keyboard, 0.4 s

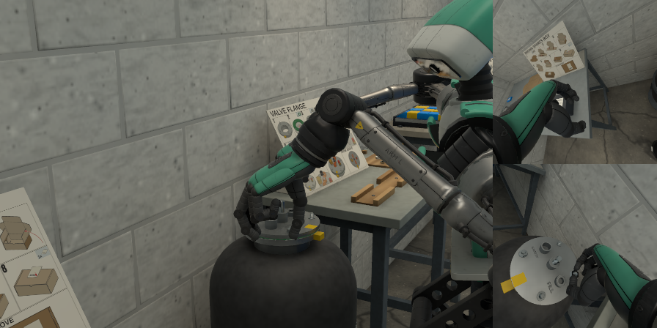R 107 458 1483, 0 100 -1, -100 0 -2, 5, tips 18 32 107, 18 60 108, 6 44 67, -10 41 59, -22 40 54. L 34 335 852, 1 100 1, 99 -1 -16, 44, tips 15 -17 125, 24 -76 125, 6 -77 125, -10 -40 66, -22 -39 60. Base. Camera 567, -1 26 97, 100 3 0

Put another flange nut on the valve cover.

R> a12 f1 w10 x2 L> x1
